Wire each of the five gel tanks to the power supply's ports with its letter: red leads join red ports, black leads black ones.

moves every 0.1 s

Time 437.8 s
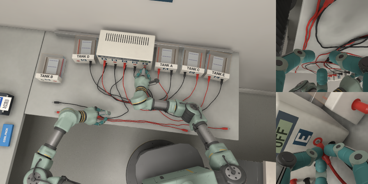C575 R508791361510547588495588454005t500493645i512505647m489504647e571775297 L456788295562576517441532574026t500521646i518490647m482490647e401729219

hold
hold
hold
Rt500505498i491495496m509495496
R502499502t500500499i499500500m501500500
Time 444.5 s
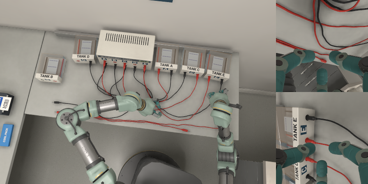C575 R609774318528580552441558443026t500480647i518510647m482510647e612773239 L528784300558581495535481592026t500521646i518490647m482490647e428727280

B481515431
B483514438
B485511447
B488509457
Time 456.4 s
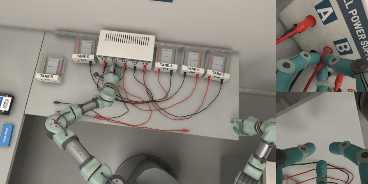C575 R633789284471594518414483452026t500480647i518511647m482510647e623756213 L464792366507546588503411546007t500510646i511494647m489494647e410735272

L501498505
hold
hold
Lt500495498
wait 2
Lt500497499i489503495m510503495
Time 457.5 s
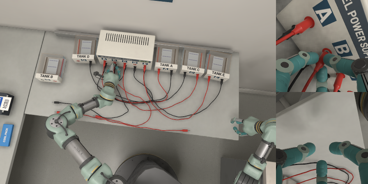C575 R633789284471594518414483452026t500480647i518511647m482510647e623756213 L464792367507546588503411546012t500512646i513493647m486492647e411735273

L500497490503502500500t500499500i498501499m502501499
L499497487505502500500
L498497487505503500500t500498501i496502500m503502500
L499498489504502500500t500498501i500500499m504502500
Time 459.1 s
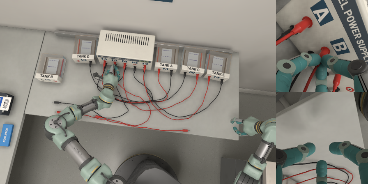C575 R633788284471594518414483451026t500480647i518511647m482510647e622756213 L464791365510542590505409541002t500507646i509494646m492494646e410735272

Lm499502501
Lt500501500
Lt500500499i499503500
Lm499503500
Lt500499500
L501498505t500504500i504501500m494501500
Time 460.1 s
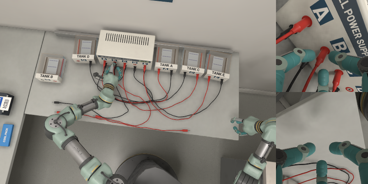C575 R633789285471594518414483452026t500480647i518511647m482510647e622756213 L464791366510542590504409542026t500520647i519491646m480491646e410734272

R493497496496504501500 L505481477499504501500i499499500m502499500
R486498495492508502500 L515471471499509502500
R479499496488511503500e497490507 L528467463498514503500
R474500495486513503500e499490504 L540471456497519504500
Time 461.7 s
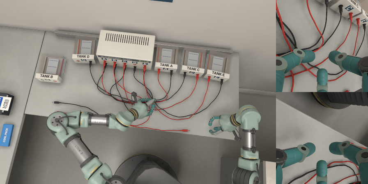C575 R601790279460590483409462514026t500480647i518511647m482510647e619748219 L521781310563561549553421531026t500520647i519490646m482490646e413734275

R469502494485514504500 L557507447496525505500e542514533
R469502494485513504500 L557509447496525505500
R469503494485513503500 L556512448496525505500
R470504494485513503500 L556514448495525505500
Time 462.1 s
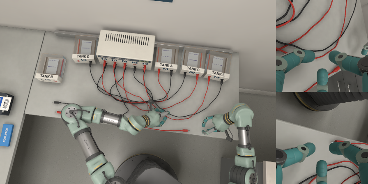C575 R593791278454586476413462531026t500480647i518511647m482510647e616747221 L536784296569565531562424520026t500520647i519490646m482490646e426738285

R470506494485513503500 L556518449495524505500
R472508493485513504500 L554522451496524505500
R476513493486512504500 L549529458496522505500
R481515494489510503500 L541532467497519504500
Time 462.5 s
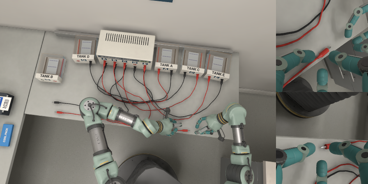C575 R583794276447579469420466550026t500480647i518511647m482510647e613748223 L555792280571570508570429506026t500520647i519490646m482490646e444743294

R488513495493507502500 L528526478498513503500
R494507496496504501500
hold
hold
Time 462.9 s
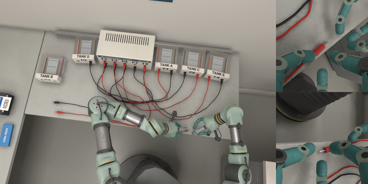C575 R581797275445577467423468555026t500480647i518511647m482510647e611751223 L560797276570572501572430501026t500520647i519490646m482490646e452747296

hold
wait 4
R501499498
hold
hold
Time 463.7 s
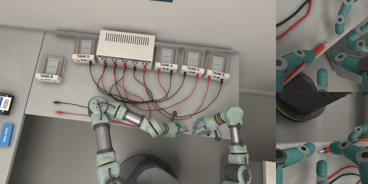C575 R581797275445577467423468555026t500480647i518511647m482510647e611751224 L560797276570572501572430501026t500520647i519490646m482490646e452747296

hold
hold
R494504493500501500500 L505505499500501500500
R488510490 L509512500
R485513487500502500500 L512516500499502500500
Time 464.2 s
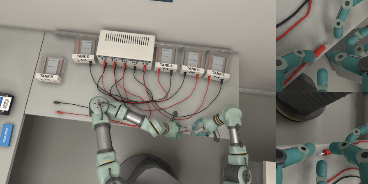C575 R579799274445577468423468556026t500480647i518511647m482510647e612752223 L561799276570572501572430500026t500520647i519490646m482490646e453748296

R487512488 L512516500499502500500
R491510491 L510513499
R495509495 L509510499
R498508497500501501500 L508507498
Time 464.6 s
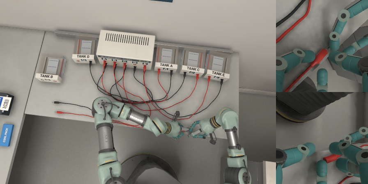C575 R577803272444577468424468556026t500480647i518511647m482510647e614757220 L564804277570572499572430500026t500520647i519490646m482490646e456751296

R499507498 L507506499t500496500i497501500m503501500
L505504498t500495500i496502500
L502503498t500495500m504502500
L500502498t500495500i496502500m503502500
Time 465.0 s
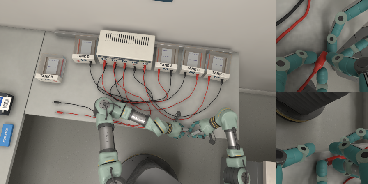C575 R577804272444576469425468557026t500480647i518511647m482510647e613758219 L566805277570572499572430500018t500516647i515491646m484491646e458752296

L500502499t500495500i496502500m503502500
Lt500495500m504502500
Lt500495500i496502501
Lt500498499i498500499m502500499
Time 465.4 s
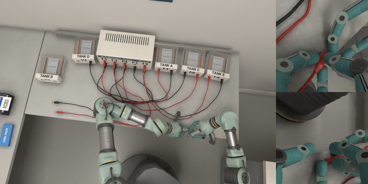C575 R577804272444576469425468557025t500480647i518511647m482510647e613758219 L566806277570572499572430500011t500511647i512494647m487493647e458752296

Rm500501500 Lt500494496i492503496m507503496
Lt500490494i487506492m513507493
Lt500488494i486507492m514507492
Rm499500500 Lt500490494
Lt500490495
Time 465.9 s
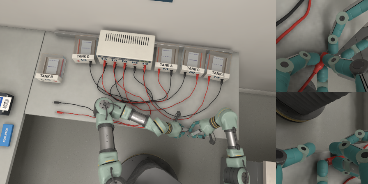C575 R577805272444576469425468557025t500480647i518511647m483511646e613758219 L566806277570571499571430500008t500510646i511494646m488494646e458752296

R501498498 L499498501i486507492
R505496498 L499490515501496499500
R509492497 L499481532502490498500
R512487494 L498471548504483497500
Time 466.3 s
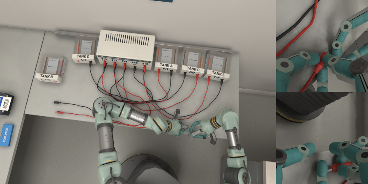C575 R578804272443576468425468557025t500480647i518511647m482510646e614758219 L566804280570571501571430502007t500509646i511494646m488494645e457751296

R511482490 L495467557505478496500
R505481485 L489466560505475495500
R497482481 L482468562505474494500
R489484478 L472472559505473494500
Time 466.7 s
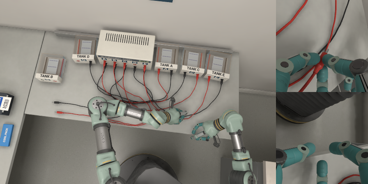C575 R580799268444577469424468557026t500480647i518511647m482510646e619756216 L562794301570567524565426516007t500509646i511494646m488494645e452747296

R485486476 L462477557506473494500
R483488476 L453483552506473494500
R482489477500500500500 L446487547506473494500
R481490477 L442491542505473494500
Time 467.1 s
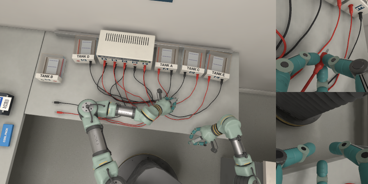C575 R575795261444577469424468557026t500480647i518511647m482510646e624757212 L548789318564561547554421529007t500509646i511494646m488494645e442746292

R480490478 L439492540505473494500
R480491478e505507491 L438494539505473494500
R480491478e503507493 L438494538506473494500
R480491478 L438495538506472495500
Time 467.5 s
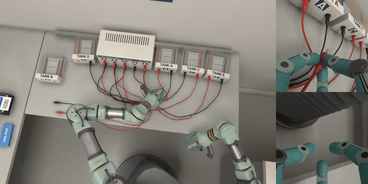C575 R568793255444577469424468557026t500480647i518511647m482510646e626759209 L529787330552554566539416538007t500509646i511494646m488494645e430745286

R480491478 L438495539506472495500
R479491478 L439495539505472495500
R479492479 L439496540505473494500
R480492479 L440499541505473494500
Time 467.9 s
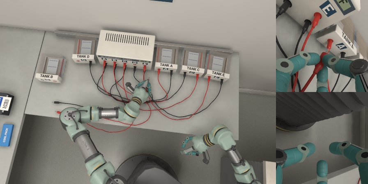C575 R562791249444577469424468557026t500480647i518511647m482510646e628760206 L510786343534548581523412542007t500509646i511494646m488494645e423744282

R482493480 L443503542506473494500
R484493482 L454512542505475495500
R487494485 L467520539505479496500
R491496489 L482519528503485497500
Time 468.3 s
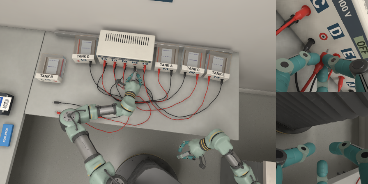C575 R558789244444577469424468557026t500480647i518511647m482510646e628760205 L495790355514542590507409542007t500509646i511494646m488494645e422745281

R495497493
L497504505
hold
Lt500492496i485506491m514506492
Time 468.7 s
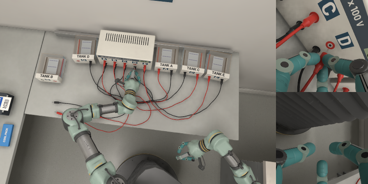C575 R557789243444577469424468557026t500480647i518511647m482510646e629761205 L493792358510541591504409541007t500509646i511494646m488494645e424748281

hold
R500499499
hold
R500499500
hold
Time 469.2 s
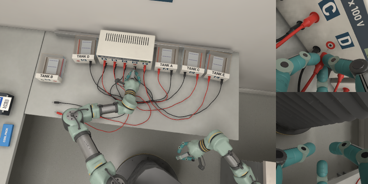C575 R557789243444577469425468557026t500480647i518511647m482510646e629761205 L493793358510541591504409541007t500509646i511494645m488494645e424748282

hold
R500499499
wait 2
L500497501499501500500
L500496503498501500500
L500495505497502501500
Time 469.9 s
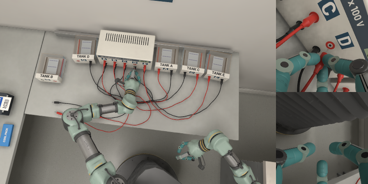C575 R557789243444577469424468557026t500480647i518511647m482510646e628761205 L493792358510542590504409541007t500509646i511494645m488494645e424748282

L500495505497502501500
L500495506
R500499499 L500496506498501500500
L501497506
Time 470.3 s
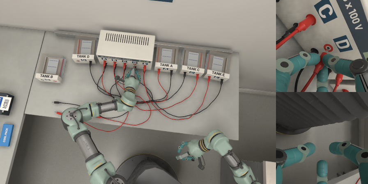C575 R557789243444577469424468557026t500480647i518511647m482510646e628761205 L493792361512544589506410544007t500509646i511494645m488494645e424747282

L501498506
L502499506
L501498506
L501498507
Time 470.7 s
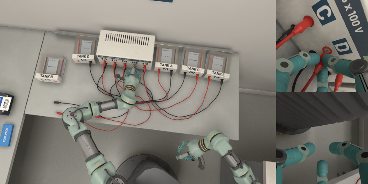C575 R557789243444577469424468557026t500480647i518511647m482510646e628761205 L494792362512545588506411545007t500509646i511494645m488494645e424747282

L501498507
R500499499 L501498507
hold
hold
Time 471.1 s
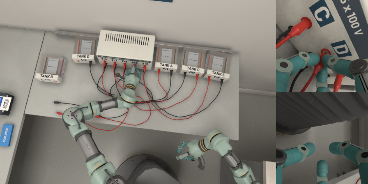C575 R556789243444577469424468557026t500480647i518511647m482510646e628761205 L494792364512545588506411545007t500508645i511493645m488493645e425747283

hold
hold
L500498501t500495498i488506494m512506494
Lt500498499i495502498m505502498
L499498500t500501500i501500500m499500500
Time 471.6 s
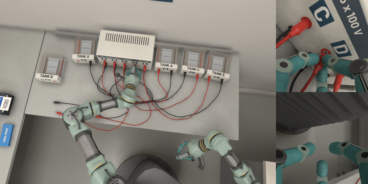C575 R556789243444577469424468557026t500480647i518511647m482510646e628761205 L494792364512545588506411545008t500508645i511492646m488493646e425747283

L499498499t500502500i501499500m498499500
L499498494502499500500t500504500i502499500m498499500
L499498488503498500500t500501501i500501500m501500500
L499497484504498500500t500496499i494504498m506503498
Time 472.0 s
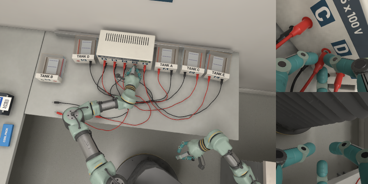C575 R557789243444577469425468557026t500480647i518511647m482510646e628761205 L494792363511544589505410544012t500511646i513492646m486492646e425747283

L499497484505498499500t500489495i486508493m514508493
L499497487t500482489i477513484m523513484
Lt500478485i471516476m529516476
L500498496t500482488i475514479m525513480
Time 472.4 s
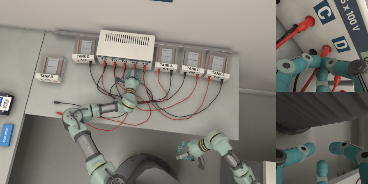C575 R556789243444577469425468557026t500480647i518511647m482510646e628761205 L493791360510540591504408540000t500504643i506496643m494496643e424748282

L501499498t500486491i481512485m519511486
L501499499t500504502i502500501m498499502
L502499502t500502502i499501500m500501501
L501498505m501501500
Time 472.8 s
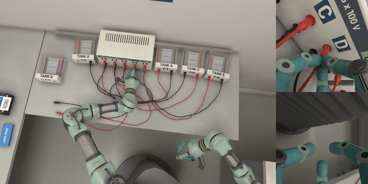C575 R556789243444577469424468557026t500480647i518511647m482510646e628761205 L494791360510540591504409540001t500507645i508495645m491496645e424748282

L501497508i496502498m503501498
L500496510i498501499m502501499
L500495512t500499499i496503498m504502498
L499496512
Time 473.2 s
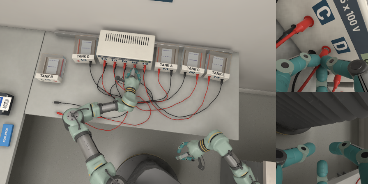C575 R556789243444577469424468557026t500480647i518511647m482510646e628761205 L494791361510541591504409541002t500506644i509494645m491494645e425748282

L500496510
hold
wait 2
L500496509
L499495510
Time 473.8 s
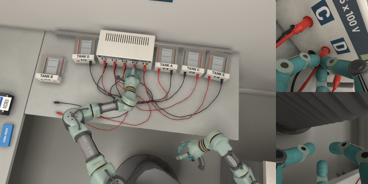C575 R556789243444577469424468557026t500480647i518511647m482510646e628761205 L494791362511542590504409541002t500505644i509493644m491494644e425748282

hold
L498497510
hold
L500500507
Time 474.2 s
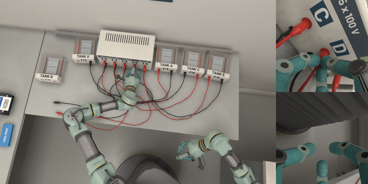C575 R557789243444577469424468557026t500480647i518511647m482510646e628761205 L494791363511542590504409541002t500506644i509494644m490494644e425748283

L501498506
L501497506
hold
L500497506
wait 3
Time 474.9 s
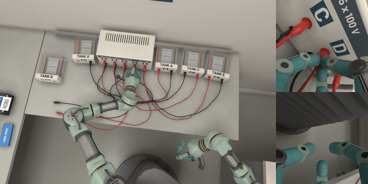C575 R556789243444577469424468557026t500480647i518511647m482510646e628761205 L494791363511541590504409541002t500506644i509494644m491494644e425748283

Re507484501
Re512470502
Re515458503
Re513455504
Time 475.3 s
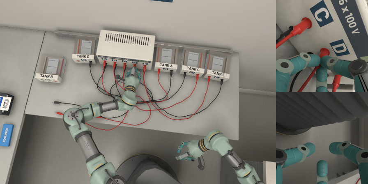C575 R556789243444577469424468557026t500480647i518511647m482510646e631754206 L494791363511541590504409541002t500506644i509494644m491494644e425748283

Re511454504
Re508452505
Re505450506
Re501451506 Le504498503
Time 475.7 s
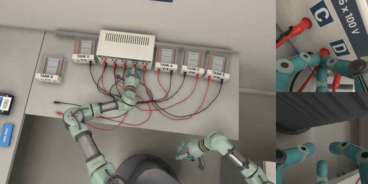C575 R556789243444577469424468557026t500480647i518511647m482510646e634740207 L494791363511541590504409541002t500506644i509494644m491494644e425748283

Re498451508
Re495451507
Re493456507
hold
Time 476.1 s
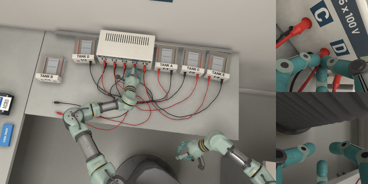C575 R556789243444576469424468557026t500480647i518511647m482510646e633725209 L494791363511541590504409541002t500506644i509494644m491494644e425748283

hold
hold
hold
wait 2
L500497501501500500500t500501500i497503499m503502499
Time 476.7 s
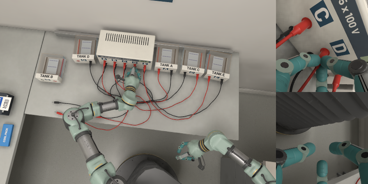C575 R556789243444577469425468557026t500480647i518511647m482510646e632721210 L494791363511541590504409541002t500506644i509494644m491494644e425748283

L500498496t500507502i502500501m498500501
L499497492500500500500t500513503i507497502m493497502
R500499499501499499500 L500495489t500513502i509496502m492496502
R502498499505493498500 L502487484497501500500t500508501i508496502m493496502
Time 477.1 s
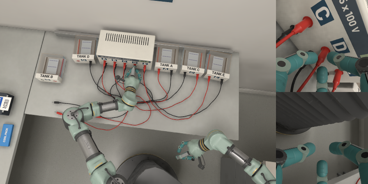C575 R557789244444577469424468557026t500480647i518511647m482510646e632721210 L494791362511541590504409541017t500517647i514492646m486492646e425748282

R504497500509487495500 L506478479493502499500
R506496501512482494500 L513475473488503499500i501499500
R508496503514479493500 L519479468483504498500
R510496504514479493500 L525485465480505498500
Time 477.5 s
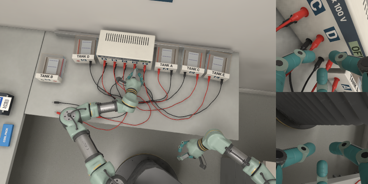C575 R559788244454583469414467538026t500480647i518511647m482510646e630719211 L497785354514552584504415552025t500521647i518490647m482490647e423744282

R512496504514478492500 L528490463478505498500
R513495504514478492500 L529492463478505498500
R513495505515478492500 L529494462478505497500e516491511
R513495505515478492500 L529496462478506497500
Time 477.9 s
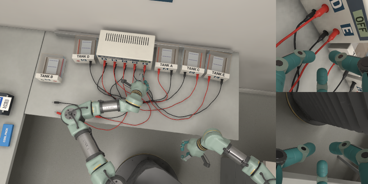C575 R563788246468591473405470513026t500480647i518511647m482510646e629716212 L506784343520569570505428570025t500521647i518490647m482490647e426742285

R513495504515478492500 L530496462478506497500
R513495504515478492500 L530497463478506498500
R513495504515478492500 L529497463478505498500
R514495505515478492500 L530497463478505498500
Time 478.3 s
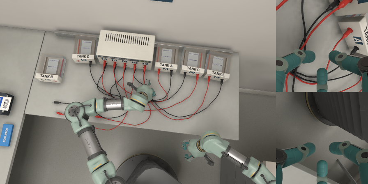C575 R566787248479596481403477490026t500480647i518511647m482510646e628713212 L514784333525581554507443582025t500521647i518490647m482490647e431739288

R514495504514478492500 L529497463478505497500
R514496504514478492500 L530497463478505497500
R513496504514478492500 L529498463478505497500
R513496504515478492500 L530498464478505498500
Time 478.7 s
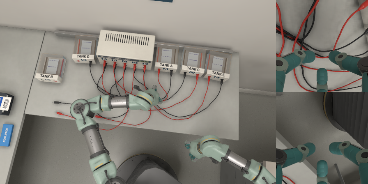C575 R571786250490599492407488465026t500480647i518511647m482510646e629711211 L523784322530590533510463592025t500521647i518490647m482490647e437738291

R513495504515478493500 L530498464478506498500
R514496504515478493500 L530498464478506498500
R514496503514478492500 L529498463478506497500
R513496503515478492500 L529498463478505497500
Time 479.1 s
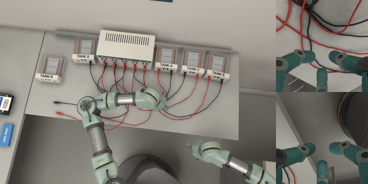C575 R575785252498600506417501444026t500480647i518511647m482510646e632712208 L533784311533594510515485598025t500521647i517490647m482490647e444738295

R512496503515479492500 L529498464478505497500
R511497502515479492500 L530498464478505497500
R510497502514478492500 L529499465478505498500
R509497501514478492500 L527499467478505498500
